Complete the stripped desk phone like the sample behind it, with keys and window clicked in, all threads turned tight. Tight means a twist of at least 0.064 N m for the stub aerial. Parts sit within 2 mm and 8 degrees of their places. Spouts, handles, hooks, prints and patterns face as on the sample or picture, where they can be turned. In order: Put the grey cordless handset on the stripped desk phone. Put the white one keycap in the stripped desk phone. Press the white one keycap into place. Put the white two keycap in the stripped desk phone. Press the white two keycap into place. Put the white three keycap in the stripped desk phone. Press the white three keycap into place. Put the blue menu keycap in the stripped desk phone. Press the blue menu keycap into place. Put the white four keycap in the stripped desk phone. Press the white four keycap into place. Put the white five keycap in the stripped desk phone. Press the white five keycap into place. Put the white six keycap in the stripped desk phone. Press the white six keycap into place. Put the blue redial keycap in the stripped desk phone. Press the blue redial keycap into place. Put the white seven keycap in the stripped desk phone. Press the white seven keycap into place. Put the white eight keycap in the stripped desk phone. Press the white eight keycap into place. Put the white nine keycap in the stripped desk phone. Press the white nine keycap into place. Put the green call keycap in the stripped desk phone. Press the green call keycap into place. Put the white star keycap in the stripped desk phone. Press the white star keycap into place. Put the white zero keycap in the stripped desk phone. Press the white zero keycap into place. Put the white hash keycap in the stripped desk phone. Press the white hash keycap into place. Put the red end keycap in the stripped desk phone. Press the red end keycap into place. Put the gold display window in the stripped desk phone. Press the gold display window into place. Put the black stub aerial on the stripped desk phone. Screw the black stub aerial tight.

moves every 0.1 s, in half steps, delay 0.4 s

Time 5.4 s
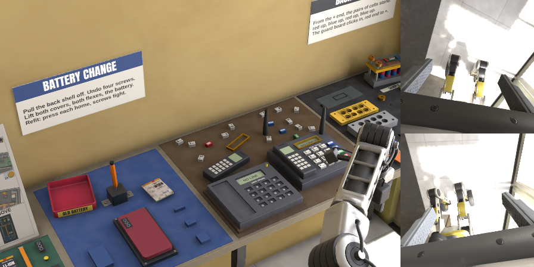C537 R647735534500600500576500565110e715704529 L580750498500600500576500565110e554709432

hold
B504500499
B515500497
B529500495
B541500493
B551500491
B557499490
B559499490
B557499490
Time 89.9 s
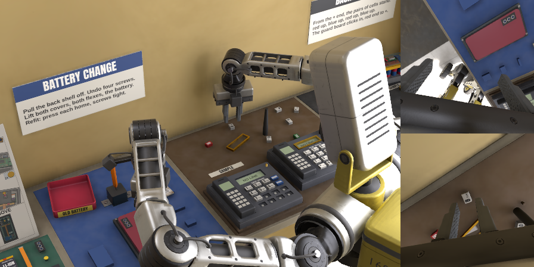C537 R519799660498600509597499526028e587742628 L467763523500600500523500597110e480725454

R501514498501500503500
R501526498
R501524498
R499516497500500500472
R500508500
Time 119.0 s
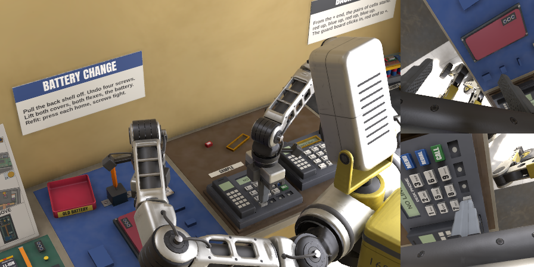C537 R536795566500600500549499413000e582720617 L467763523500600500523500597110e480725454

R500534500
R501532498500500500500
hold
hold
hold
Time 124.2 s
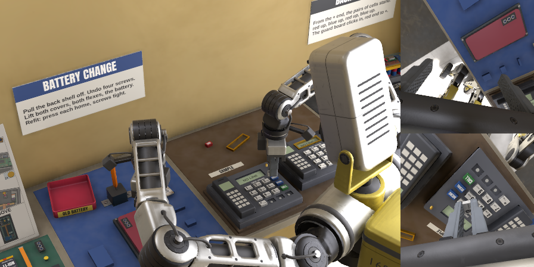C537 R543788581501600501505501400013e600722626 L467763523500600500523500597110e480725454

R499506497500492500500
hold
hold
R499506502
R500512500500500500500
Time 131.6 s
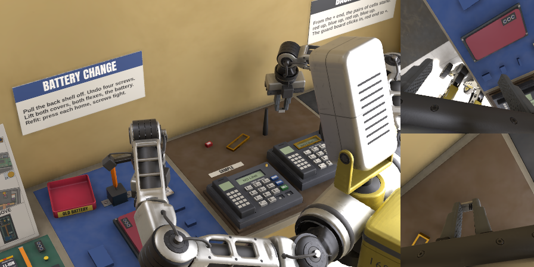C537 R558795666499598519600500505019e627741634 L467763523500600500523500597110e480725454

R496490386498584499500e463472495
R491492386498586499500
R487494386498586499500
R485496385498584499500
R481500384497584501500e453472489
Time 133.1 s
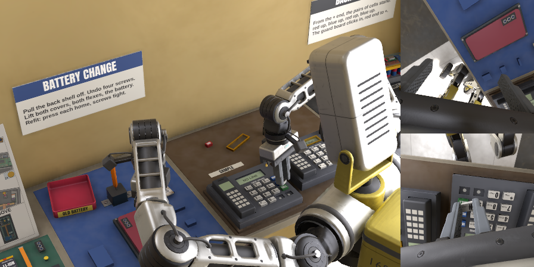C537 R549792577513598488429501430019e598723626 L467763523500600500523500597110e480725454

R500500500
hold
R501508498
R501514498
R501514498500502500500
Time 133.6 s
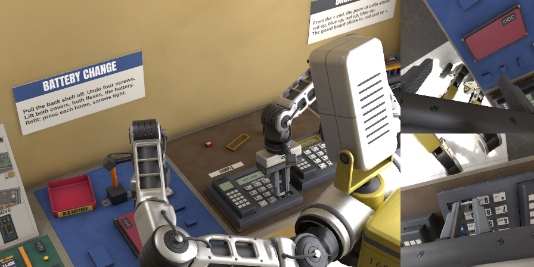C537 R548795572509598484413500451019e597722625 L467763523500600500523500597110e480725454

R500512500502502501510
R500508500502500501506
hold
hold
R502502501
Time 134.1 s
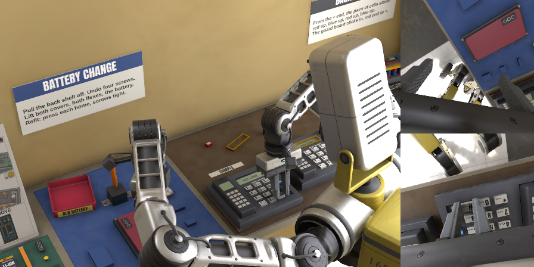C537 R548798572509598484413500451020e596723625 L467763523500600500523500597110e480725454

R502490501
R500478500502500501500
R498482504518500510500
R498496506530500517475
R497502501521500513500
hold
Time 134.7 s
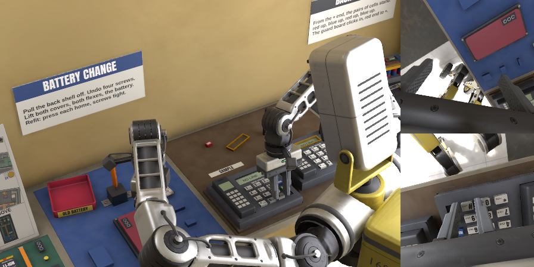C537 R548797572509598485413500451025e596722625 L467764523500600500523500597110e480725454

R499500502502500501500
R500502500
R500512500
R500524500
R502532501
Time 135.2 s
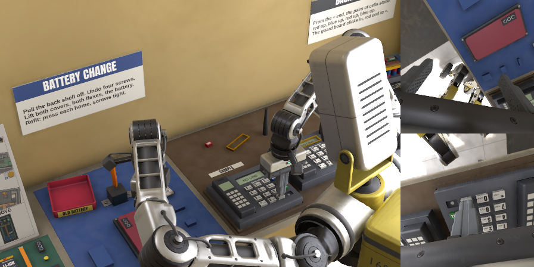C537 R548795572500600499413500451000e595716622 L467763523500600500523500597110e480725454

R502532501
R502532501
R502534501
hold
hold
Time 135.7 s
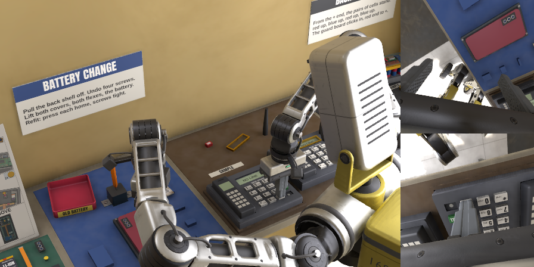C537 R548798573499600500413499451000e594717622 L467763523500600500523500597110e480724454

R502508501
R498486506499496497528
R482470527500482500500
R463462552500464500500e520504510
R448476574500450500500e512518514
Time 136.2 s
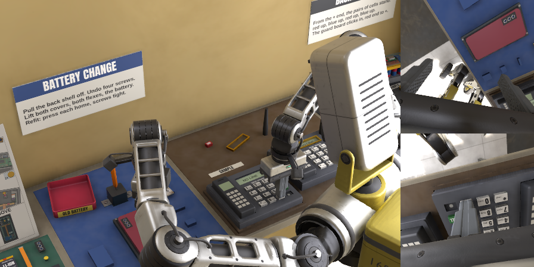C537 R548798573499600500413499451000e594717622 L467764523500600500523500597110e480725454

R439488585500442500500e500528515
R437494589500438500500
R437498589500436500500
R435502590502436501500
R435506590502438501500
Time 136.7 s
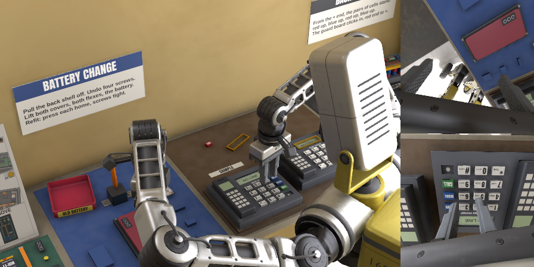C537 R538792585500600500431500427028e597720624 L467763523500600500523500597110e480725454

R435508588501438503500
R435510588499438502500
R435514588502436501500
R436516586502436501500
R442520578501438503500
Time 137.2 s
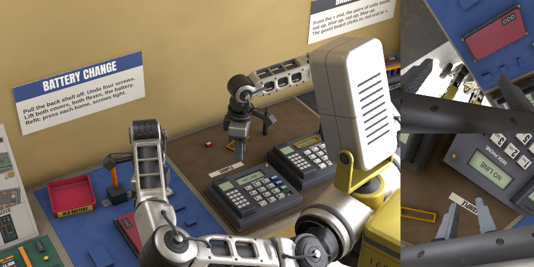C537 R521792610501600500484500401028e592729627 L467763523500600500523500597110e480725454

R451524566501440503500
R464524546502448501500
R479520524502458501500
R490512509501476503500
hold
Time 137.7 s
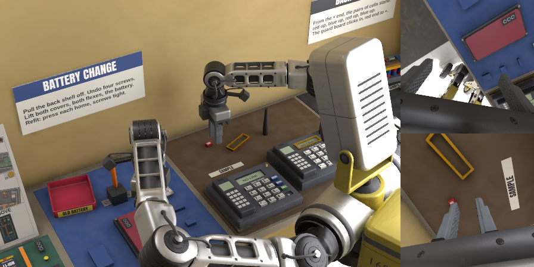C537 R505797633500600499542499409028e577739622 L467763523500600500523500597110e480725454

hold
hold
hold
R500514500
R500528500
R500526500501500498500
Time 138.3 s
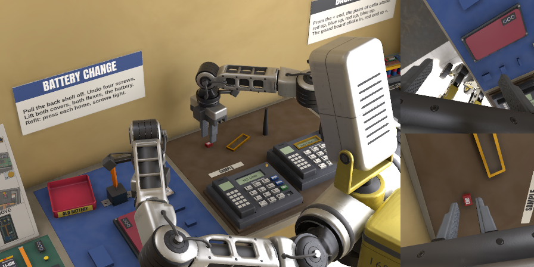C537 R501800638500600500563500422028e570744618 L467763523500600500523500597110e480725454

R500514500501500498472
R501508498500500500500
hold
hold
R501500498
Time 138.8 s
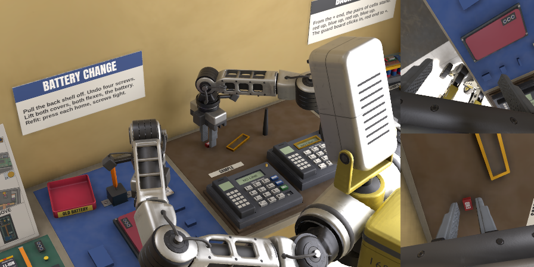C537 R501805638500600500563500422025e570746618 L467763523500600500523500597110e480725454

R508486490
R518470477500502500500
R537458457500504500500e549456527
R555458436500506500500
R568464420498506499500
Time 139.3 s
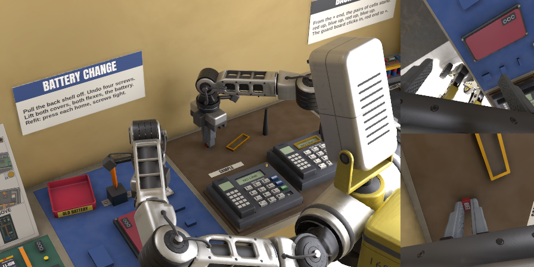C537 R501805638500600500563500422013e570746619 L467764523500600500523500597110e480725454

R575468412498506499500
R577474409498506499500
R578478407498506499500
R578484407498508499500e547474507
R580488408498508499500e540474502
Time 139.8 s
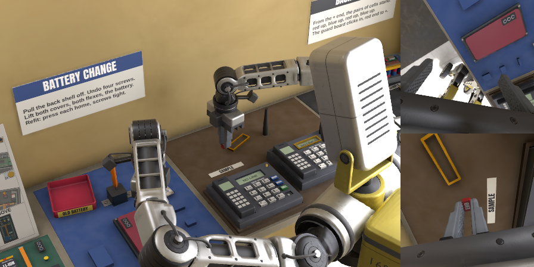C537 R515795622500600501560501420013e585736626 L467763523500600500523500597110e480725454

R580492408499506497500e530478500
R577498409498506499500e520484498
R573508413498506499500e512484496
R565516423498506499500
R545522445498506499500
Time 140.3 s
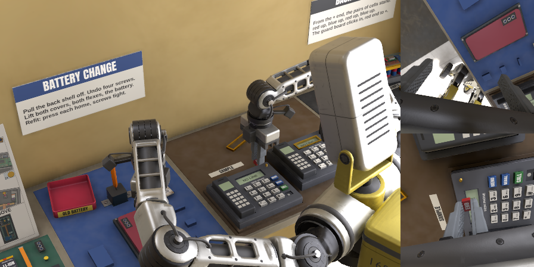C537 R537790596500600500554501416013e600729629 L467764523500600500523500597110e480725454

R525526467
R511518485500502500500
hold
R500502500
hold
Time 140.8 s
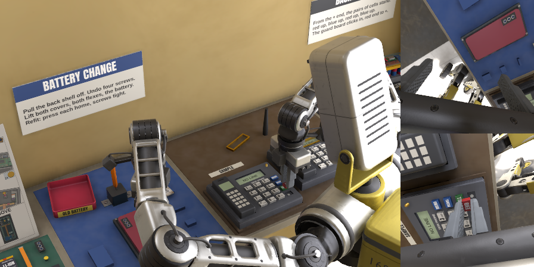C537 R553794577500600500550500413013e602725628 L467763523500600500523500597110e480725454

hold
R499506502
R499512502499500497500
R500514500
R500512500500500500510
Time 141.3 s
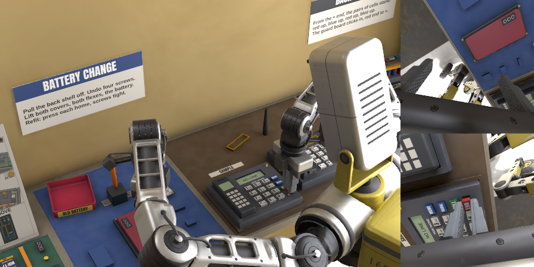C537 R554795576500600500549500413013e601726628 L467763523500600500523500597110e480725454

R500508500499500502506
hold
R500504500500500500500
R500502500
R500492500
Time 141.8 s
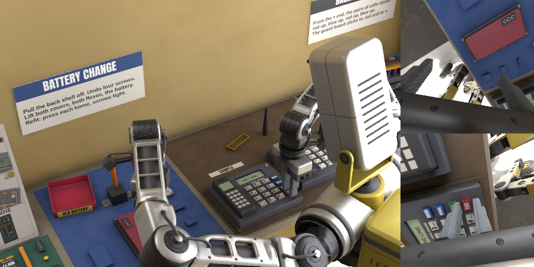C537 R554798576501600500549500413022e600727629 L467763523500600500523500597110e480725454

R500480500500500500481
R498482499
hold
R500510500
R502522501
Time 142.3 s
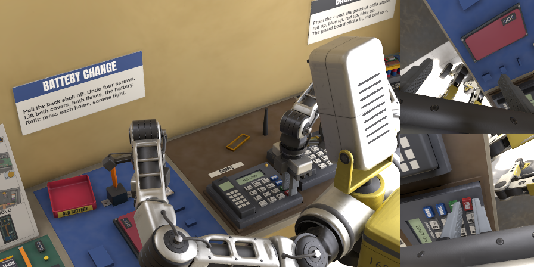C537 R554797576500600500549500413004e601727629 L467764523500600500523500597110e480725454

R500532500
R500534500
R500532500
R500534500
hold
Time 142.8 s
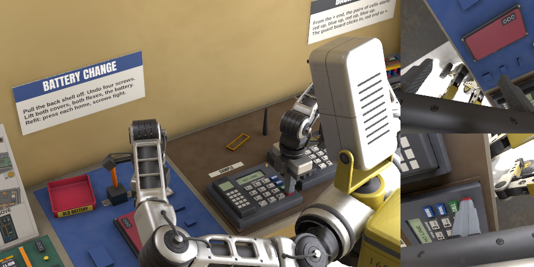C537 R554798576500600500549500413000e601727629 L467763523500600500523500597110e480725454

hold
R500508500
R496486505499500497540e504488495
R485470531500496500540
R470462561499490502526
R458474584499488502500
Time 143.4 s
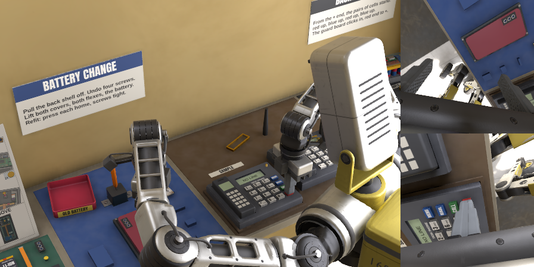C537 R554798576499600501549501413000e600728629 L467763523500600500523500597110e480725454

R453490597500486500500
R453498604501484498500
R453504604500484500500e498512504
R451508601502486501500
R451510603502486501500
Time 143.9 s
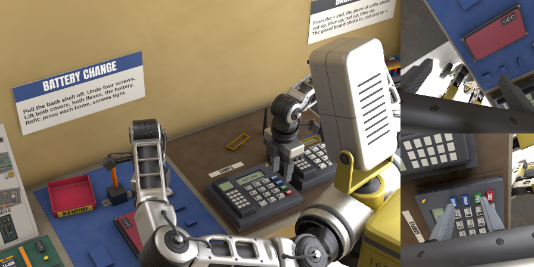C537 R548792588500600500554500416042e606728630 L467763523500600500523500597110e480725454

R451514603502484501500
R452518599502484501500
R456522590502484501500
R461526579502484501500
R471526553501488503500
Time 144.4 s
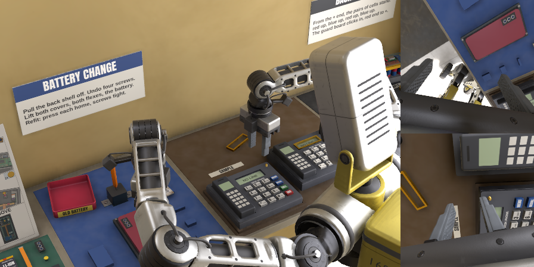C537 R535793617501600499566499425042e605733632 L467763523500600500523500597110e480725454

R484524528501490503500
R491514511
hold
hold
R500500500500500500500
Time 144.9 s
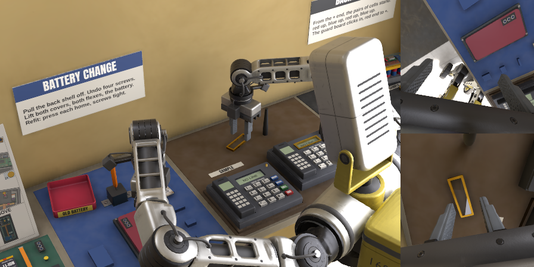C537 R524799639501600500575499434042e595739631 L467763523500600500523500597110e480725454

R500500500
R501502498
R501514498
R501526498
R501526498
R500516500
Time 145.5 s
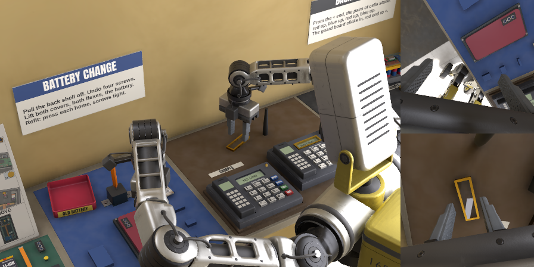C537 R523801641500600500577500436042e594741631 L467763523500600500523500597110e480725454

hold
R500502500
R500500500500500500482
R500500500
hold
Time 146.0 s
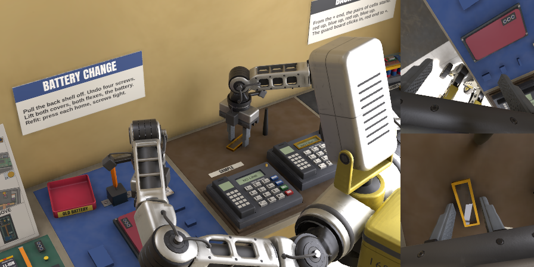C537 R523806641500600500577500436042e594743631 L467763523500600500523500597110e480725454

hold
R501498498
R502486490
R503472477500504500500
R505462452500510500500e510472498
R507460425500516500500e510464496
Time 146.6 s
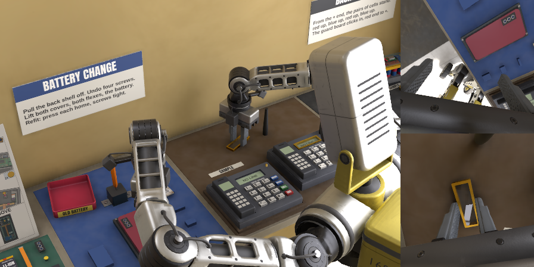C537 R523806641500600500577500436027e594743631 L467763523500600500523500597110e480725454

R511462407500520500500
R514468398498520499500
R514474393498520499500
R511482394498520499500
R512492403498520499500
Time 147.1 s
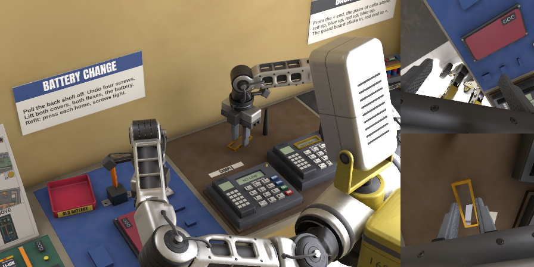C537 R524798630500600500572500431027e596737631 L467763523500600500523500597110e480725454

R511502416500520500500
R507512442500518500500
R502518468498514499500
R501514487
hold
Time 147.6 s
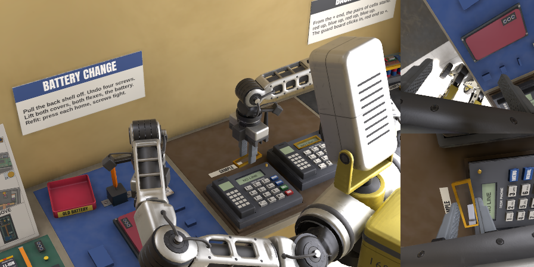C537 R528792602500600500558500418027e595731628 L467763523500600500523500597110e480725454

hold
hold
R500510500e501496498
R502520501
R502520501502500501500
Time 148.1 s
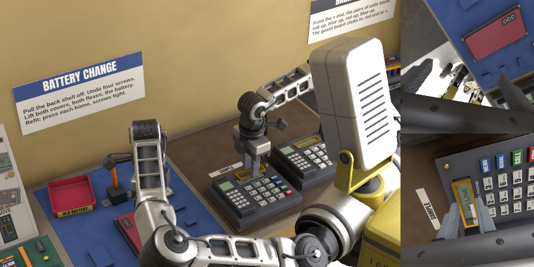C537 R529795593500600500550499413027e592731627 L467763523500600500523500597110e480725454

R500514500502502501510
R500508500
hold
hold
R500498500
R500486500
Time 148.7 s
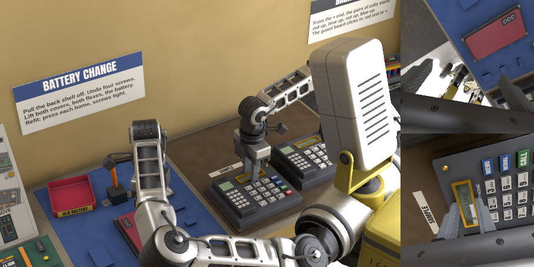C537 R529799593500600500549500413037e591731627 L467763523500600500523500597110e480725454

R500474500
R500482500
R498494499
hold
R500500500500500500479
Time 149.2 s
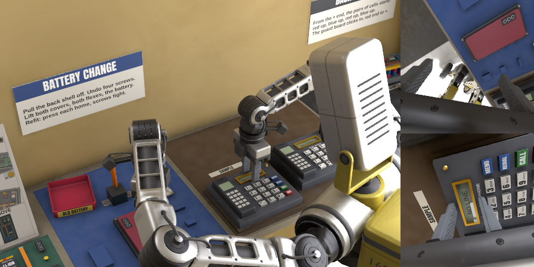C537 R529797593500600500549500413037e592731627 L467763523500600500523500597110e480725454

hold
hold
hold
R500506500
R500518500
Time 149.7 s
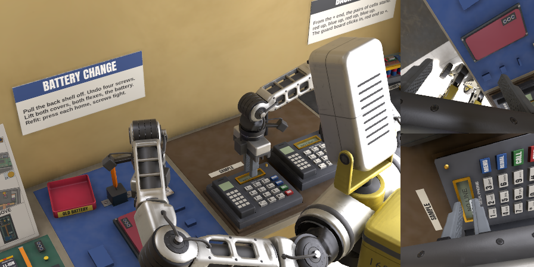C537 R529796593500600500549500413016e592730627 L467763523500600500523500597110e480725454

R500530500
R500538500
R501538498
R500538500
R501538498
hold
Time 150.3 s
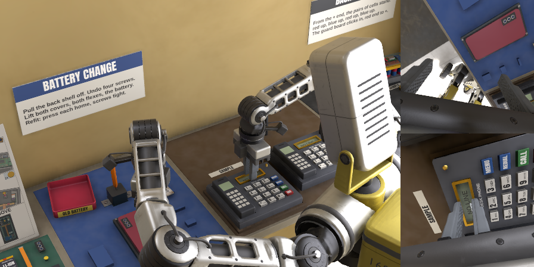C537 R529799593500600501549501413016e591731627 L467763523500600500523500597110e480725454

hold
R500512500
R502486505498498499528
R509458530500488500500
R516438561499476502500
R520444586500468500500
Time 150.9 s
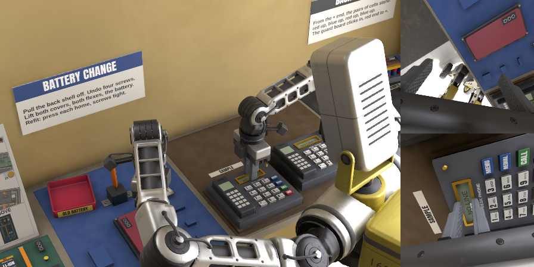C537 R529799593500600500549501413016e591732627 L467763523500600500523500597110e480725454

R525454601500464500500e557496513
R529460607500462500500
R530464610502462501500
R529472612502460501500
R527478611501460498500
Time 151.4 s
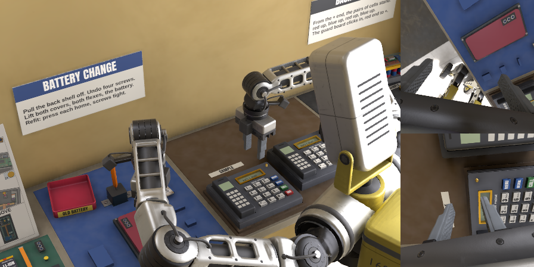C537 R533787608500600500565500424044e600730630 L467763523500600500523500597110e480725454

R527486607501460498500
R524494594502462501500
R518506566502468501500
R510516539501474498500e502502501
R502512516
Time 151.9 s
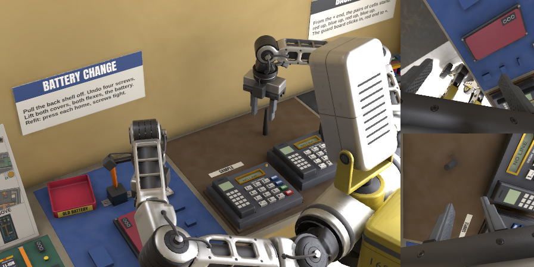C537 R541779639500600500588500452044e612732632 L467763523500600500523500597110e480725454

R498504504502496501500
hold
R500500500
R500502500
R501520498
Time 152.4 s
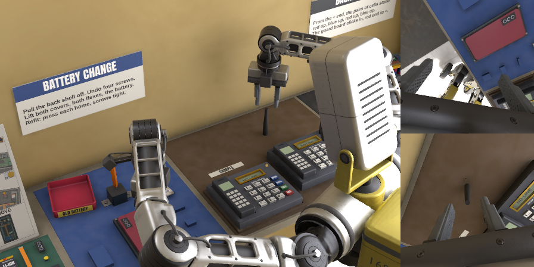C537 R544780652500600500596500473044e613734633 L467763523500600500523500597110e480724454

R499544497
R501566498
R500578500
R500572500
R500556500
R500536500
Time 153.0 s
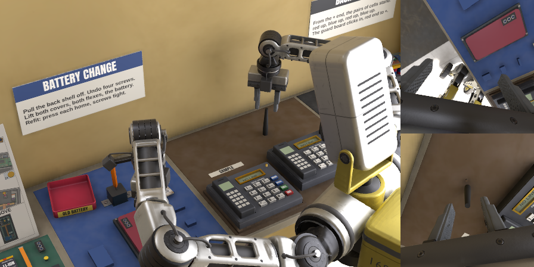C537 R544785652500600500596500473044e614736633 L467763523500600500523500597110e480725454

R500520500500500500460
R500508500500500500460
R500502500500500500465
hold
R500498500
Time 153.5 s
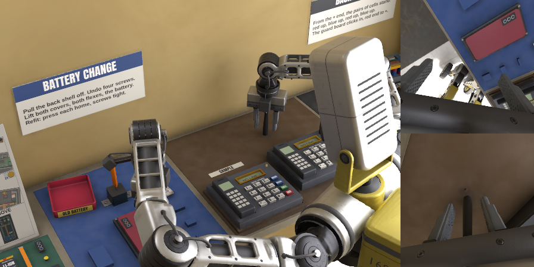C537 R544802652500600500596500473044e614743635 L467763523500600500523500597110e480725454

R500486500
R500472496500496500500
R498460478500474500500
R496456457500448500500
R495456435500428500500e504478495
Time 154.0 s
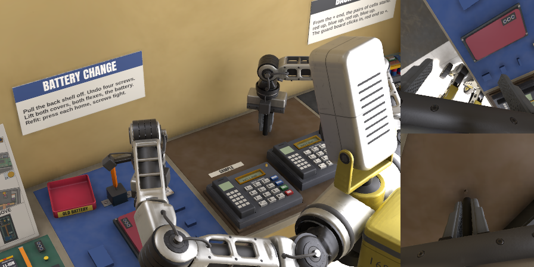C537 R544803652500600500596500473014e614743635 L467763523500600500523500597110e480725454

R494462415498416499500e500480496
R493470406498412499500e495482496
R494478404500412500500
R493484402500412500500
R492490404498412499500
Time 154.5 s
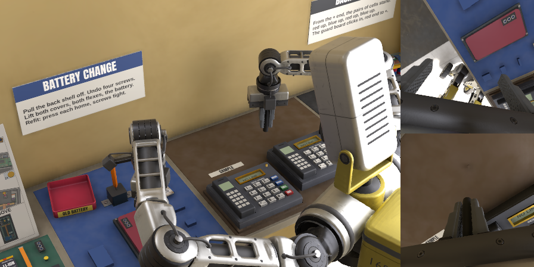C537 R543792640500600500599500517014e615739634 L467764523500600500523500597110e480725454

R495500413499412497500
R495508429500416500500
R498514454500428500500e483504499
R499518476498444499500e491506501
R499512491498468499500e496504500
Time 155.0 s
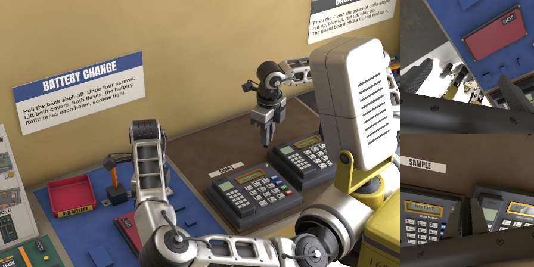C537 R542787614500600500552500586014e612736633 L467763523500600500523500597110e480725454

R499504497
hold
hold
R500510500
R498520499
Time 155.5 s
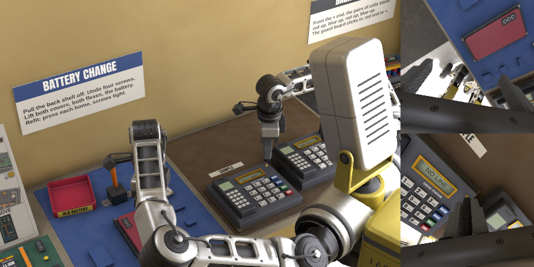C537 R541790605500600500502500600014e607737633 L467763523500600500523500597110e480725454

R498520499
R500514500
R500510500
R500510500500508500500
R500508500500550500500
R500504500499594502500
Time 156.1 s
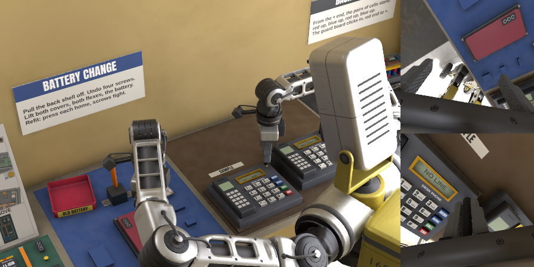C537 R541793604500600500503500600014e607738633 L467763523500600500523500597110e480725454

R500504500499614502500e503488497
R500504500500618500500
R500504500500618500500
R500504500500618500500
R500504500500618500500e502484496
